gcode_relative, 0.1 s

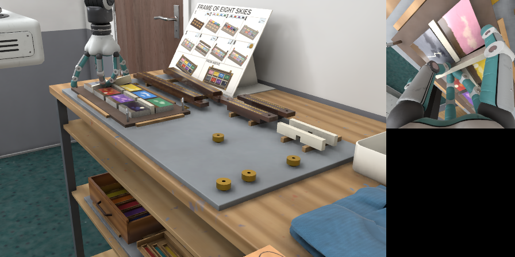R 438 331 56, 0 4 -100, 2 -100 -4, 8, tips 0 -12 147, 89 -29 145, 7 10 145, -7 9 147, -89 -29 145. Base. Camera -13 -855 369, 52 78 -36, 83 -55 0

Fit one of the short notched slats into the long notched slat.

G91 G1 X-0.3 Y0.1 Z1.6 A0.0 B0.0 C0.0 S0.0
